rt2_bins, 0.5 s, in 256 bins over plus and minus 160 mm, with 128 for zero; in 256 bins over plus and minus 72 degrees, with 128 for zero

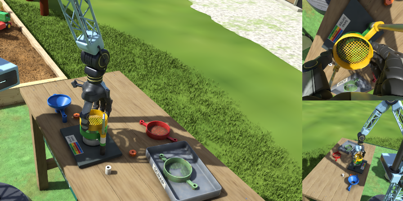R 396 406 898, 1 -1 -100, -20 98 -1, 108, tips 0 -67 176, 30 59 178, 0 65 178, -30 57 178. Base. Camera 1096 -392 1652, -41 75 -52, 83 54 12

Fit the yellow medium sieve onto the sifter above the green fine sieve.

0 128 128 128 128 128 128 7 128 91 128 128 182 117 128 161 127 128 186 113 128 128 128
